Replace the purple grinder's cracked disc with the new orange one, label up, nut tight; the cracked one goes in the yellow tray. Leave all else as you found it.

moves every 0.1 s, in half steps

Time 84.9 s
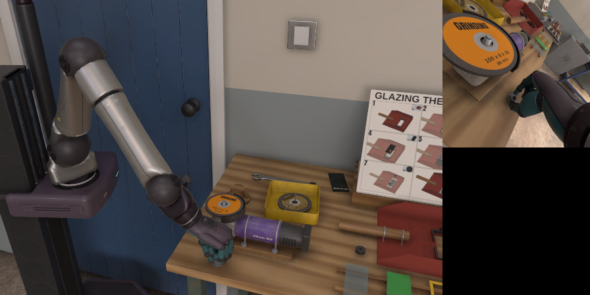C528 R498682442500600500599500490005t515533624i515563625m507543573r490540565l479539559e423567480

Rr500500497
Rr500500497
Rm500500497r500500497l501501498
Rm500500497l501501498
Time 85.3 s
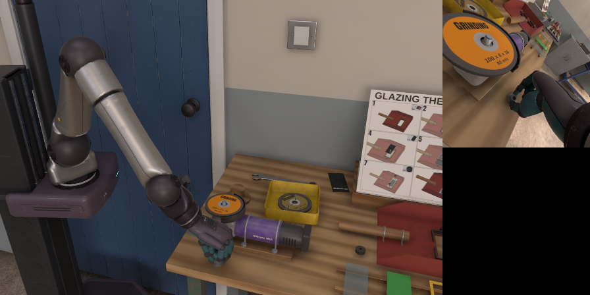C528 R498682442500600500599500490004t515534624i516562624m507544569r490540561l479540555e422567480

Rm500500497r500500497l500501498
Rm500500497r500501497l500500498
hold
Rm500500497l500501498
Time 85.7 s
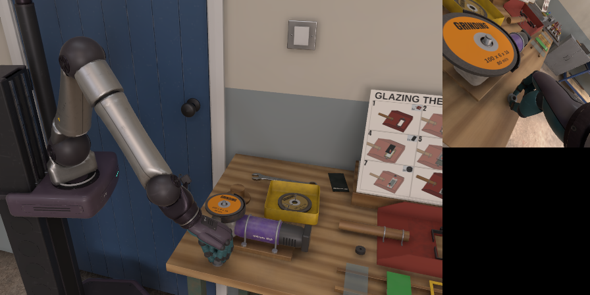C528 R498682442500600500599500490004t515534624i516562624m507544566r491541558l479541553e422567480

R498492501m500501498r499501499
R498482501
R498464501500496500500
R498444501500490500500m500501499r500501499
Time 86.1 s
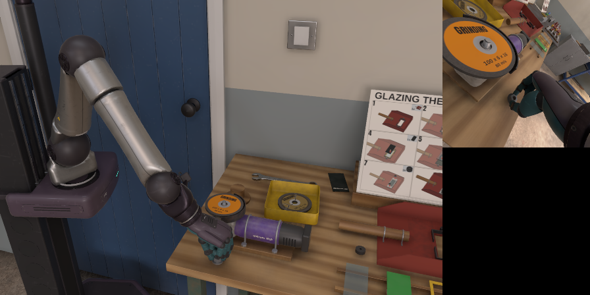C528 R498680442500600500600500490004t515534624i516562624m507545563r490542557l478542551e422566482

R498420501500482500500
R498394501500474500500
R498380501500468500500
R499376503500464500500
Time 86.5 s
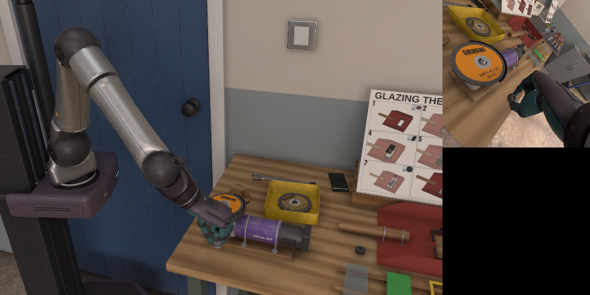C528 R498665442500600500600500503005t515534624i516562624m507545563r490543556l478542551e418563487

R499396507500456500500
R499428516501448502500
R501458524501438502500
R502480530501430502500
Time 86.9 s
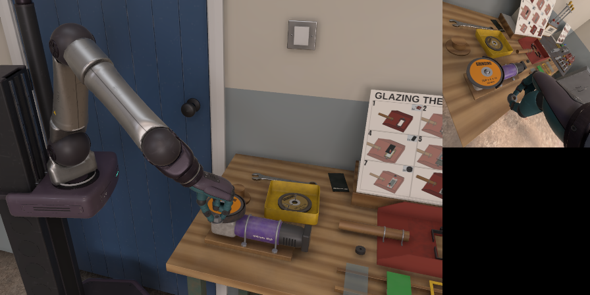C528 R498651444499600500595501530005t515534624i516562624m507545562r490543556l478542551e416562488

R504490534500422500500
R504496534502420499500
R504498534502418499500
R502500535503420501500
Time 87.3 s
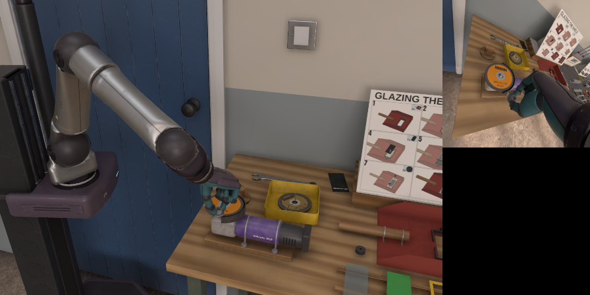C528 R499650450500600500572500569005t515534624i516562624m507545562r490543556l478542551e420566481

R503500537500420500500
R504498538500420500500
R503498537500418500500
R505498536501418502500e551536485
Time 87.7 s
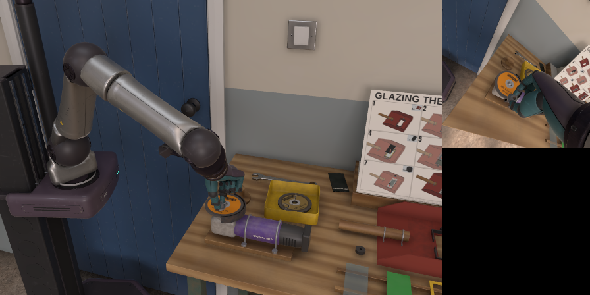C528 R500650456500600500534500594005t515534624i516562624m507545562r490543556l478542551e426571477

R505500536501418502500e552534491
R503500537501420502500e551532498
R503498537500420500500
R503498537500420500500
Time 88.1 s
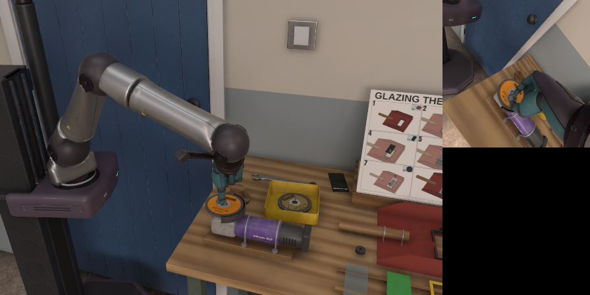C528 R501650461500600500488500599005t515534624i516562624m507545562r490543556l478542551e434576476

R506498537500418500500
R503502537501418502500
R503506532501428502500
R502516526500446500500
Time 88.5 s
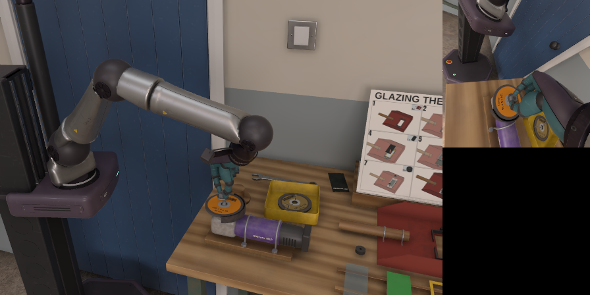C528 R502650467500600500445500583005t515534624i516562624m507545562r490543556l478542551e441580477

R499518516500466500500
R499514507
hold
hold
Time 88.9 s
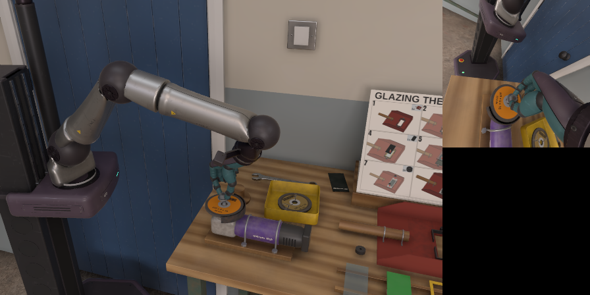C528 R502653469500600500433500574005t515534624i516562624m507545562r490543556l478542551e443581478

hold
R497506499
R499512498
R498518496
R499516498
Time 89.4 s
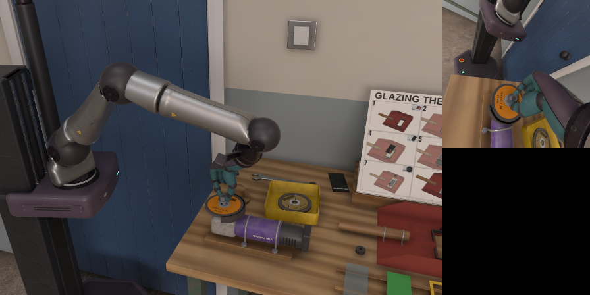C528 R502654469500600500433500574005t515534624i516562624m507545562r490543556l478542551e443582478

hold
R498504501
hold
hold
